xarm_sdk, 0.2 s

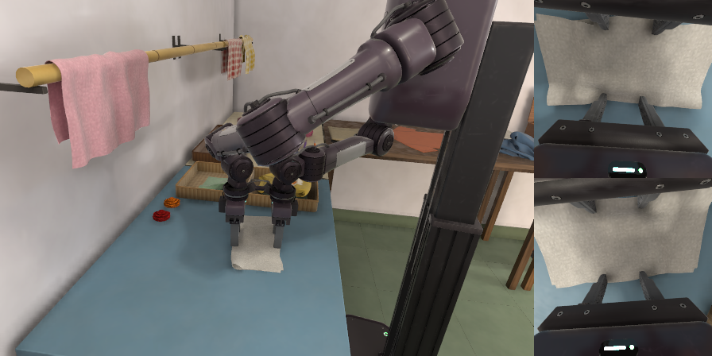R 321 105 14, 3 1 -100, 30 -95 0, 58. L 432 139 13, 0 0 -100, -30 95 0, 57. Base. Camera 143 895 547, 24 -88 -40, -96 -29 6
right.set_servo_cartesian([321.5, 104.9, 13.7, -179.9, -1.7, 17.5])
right.set_gripper_position(448)
left.set_servo_cartesian([432.5, 138.7, 13.5, -179.9, -0.1, -162.7])
left.set_gripper_position(443)
base.move(0.0, 0.0, 0.0)

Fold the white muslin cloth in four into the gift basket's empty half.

right.set_servo_cartesian([321.4, 105.5, 15.1, -179.9, -1.6, 17.5])
right.set_gripper_position(450)
left.set_servo_cartesian([432.4, 139.8, 11.7, -180.0, -0.2, -162.7])
left.set_gripper_position(446)
base.move(0.1, 0.0, 0.0)
